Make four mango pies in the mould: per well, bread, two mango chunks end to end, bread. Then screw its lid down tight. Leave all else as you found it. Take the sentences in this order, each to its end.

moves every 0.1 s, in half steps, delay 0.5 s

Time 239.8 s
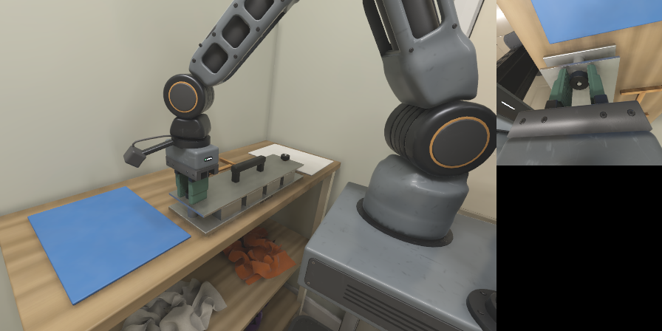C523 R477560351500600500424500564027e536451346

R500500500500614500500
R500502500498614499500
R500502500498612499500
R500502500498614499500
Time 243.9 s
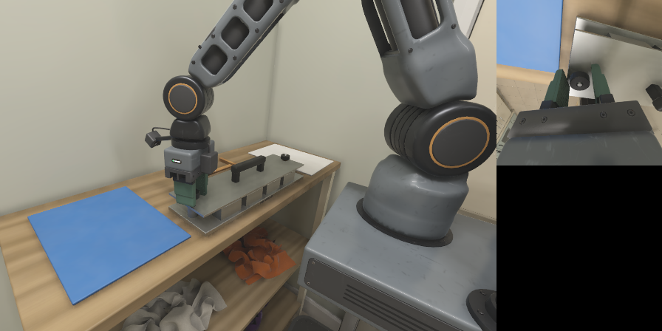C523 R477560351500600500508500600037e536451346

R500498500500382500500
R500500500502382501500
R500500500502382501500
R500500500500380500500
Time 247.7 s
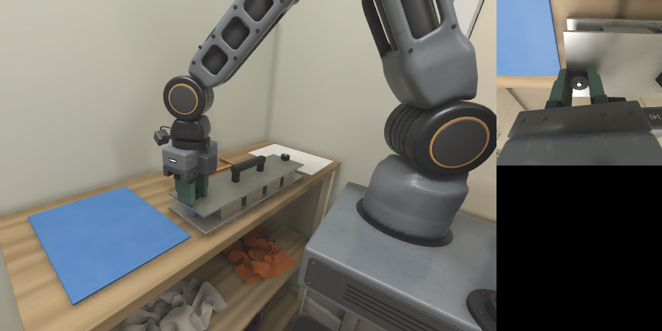C523 R477561351500600500564499577027e536451346

R498498499499610502500
R500498500500610500500
R500498500500610500500
R500498500500606500510
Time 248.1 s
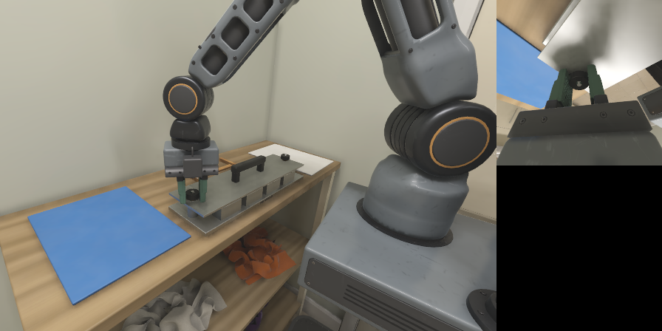C523 R477561351501600500600499508027e535451346

R500498500500592500500
R500498500500572500500
R500498500500542500500
hold
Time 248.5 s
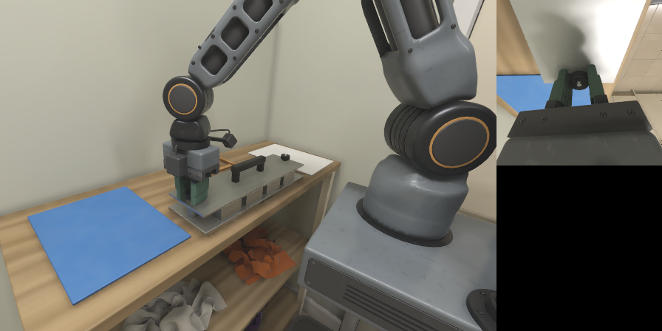C523 R477561351500600500575500434027e535451346

R500500500
hold
hold
hold
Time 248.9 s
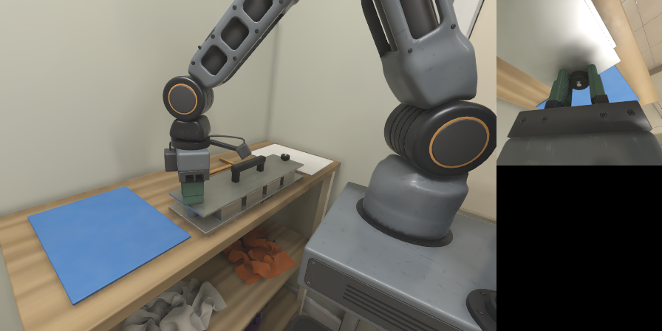C523 R477560351500600500524500403036e536451346

R500500500500472500500
R500500500500440500500
R500500500500410500500
R500500500500392500500
R500502500500384500500
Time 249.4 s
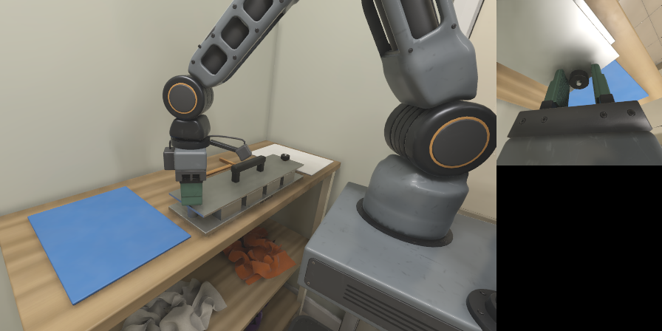C523 R477560351500600500522500402037e536451346

R500502500500382500500
R500500500500382500500
R500500500500382500500
R502500501500382500500
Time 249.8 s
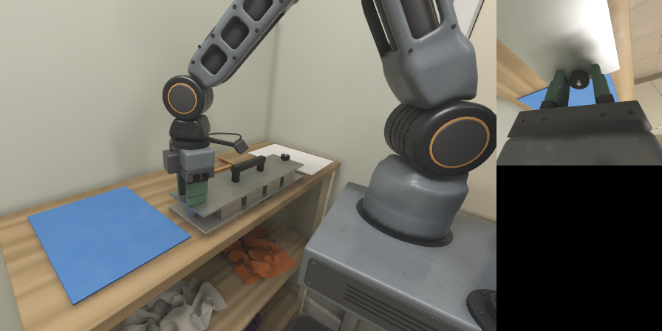C523 R477560351500600500572500431037e536451346

R502500501500382500500
R500500500500382500500
R500500500500382500500
R500500500500382500500
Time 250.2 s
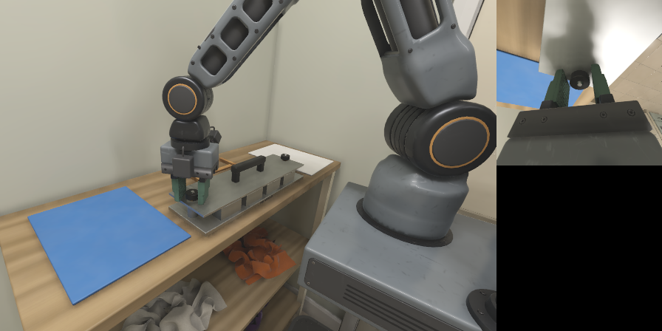C523 R477561351500600500600500509037e535451346

R500500500500382500500
R500500500500382500500
R500500500500382500500
R500500500500382500500
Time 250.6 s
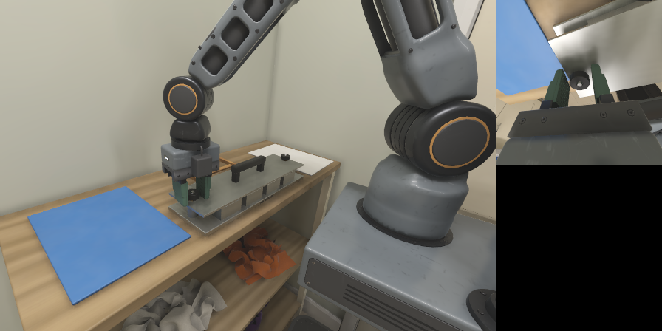C523 R477561351500600500558500581037e535451346

R500500500500382500500
R500500500500382500500
R500500500500382500500
R499500502502382501500
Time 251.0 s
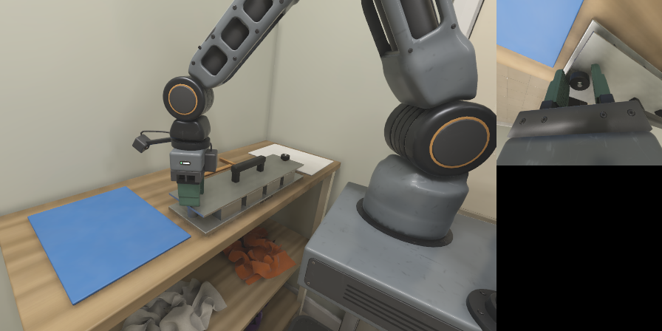C523 R477561351500600500477500597037e535451346

R499500502502382501500
R500500500500382500500
R501498498500382500500
R500500500500382500500
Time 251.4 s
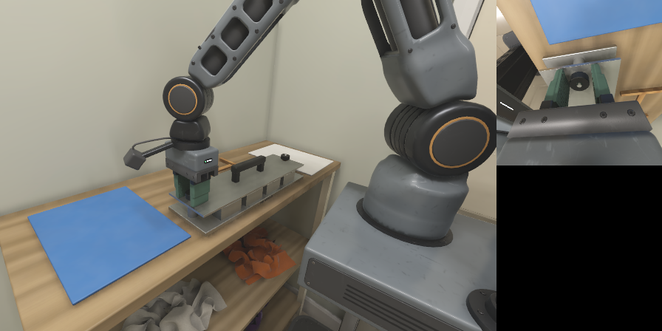C523 R477561351500600500411500546037e535451346

R500500500500386500480
R500500500500402500500
R500500500500422500500
R502500501500456500500
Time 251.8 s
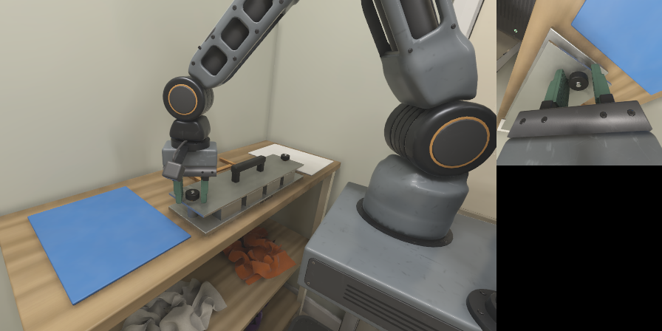C523 R477561351500600500407500463037e535451346

R500500500500484500500
hold
hold
hold
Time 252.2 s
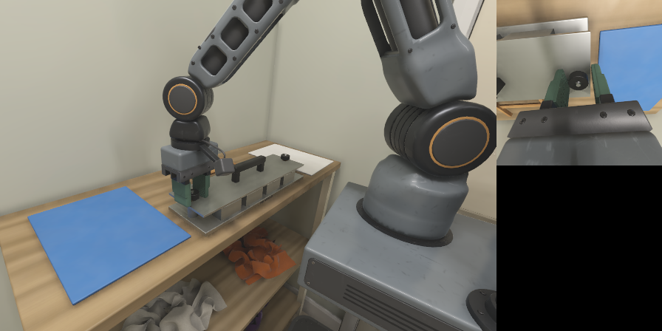C523 R477561351500600500454500411036e535451346

hold
R498500499500528500500
R498500499500556500500
R498500499500584500500
R498500499500602500500
R498500499500610500500
